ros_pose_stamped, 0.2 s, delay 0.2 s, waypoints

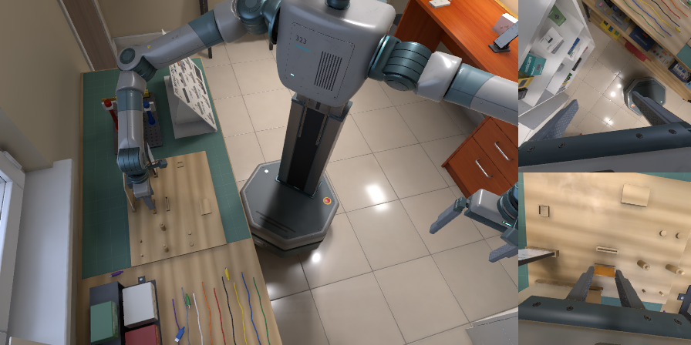R 596 -371 832, 0 0 -100, 72 70 0, 51. L 433 533 1218, 0 0 -100, 0 -100 0, 128. Base. Camera 930 214 1928, -49 -23 -84, -48 87 5
right_pose: {position: {x: 0.5964, y: -0.3707, z: 0.8316}, orientation: {x: 0.389, y: 0.921, z: -0.001, w: 0.000}}
right_gripper: {position: 0.0506}
left_pose: {position: {x: 0.4330, y: 0.5326, z: 1.2178}, orientation: {x: 1.000, y: 0.000, z: -0.001, w: 0.001}}
left_gripper: {position: 0.1280}
base: {forward: 0.0000, left: 0.0000, turn_left: 0.000}

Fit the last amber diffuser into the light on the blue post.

right_pose: {position: {x: 0.5963, y: -0.3705, z: 0.8691}, orientation: {x: 0.392, y: 0.920, z: -0.001, w: 0.000}}
right_gripper: {position: 0.0466}
left_pose: {position: {x: 0.4331, y: 0.5324, z: 1.2180}, orientation: {x: 1.000, y: 0.000, z: -0.001, w: 0.000}}
base: {forward: 0.0001, left: 0.0001, turn_left: 0.000}
